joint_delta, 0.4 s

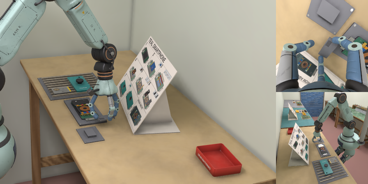R joints -3 21 117 -22 35 -69, 411 -29 54, 1 -20 -98, 0 98 -20, 61, tips 0 -32 145, 37 17 146, -38 17 147. Torso joints 240. Base. Camera -189 -1517 907, 40 82 -42, 91 -41 7

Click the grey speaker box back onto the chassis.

R407480551477496616485t500500500i486497497m514497497
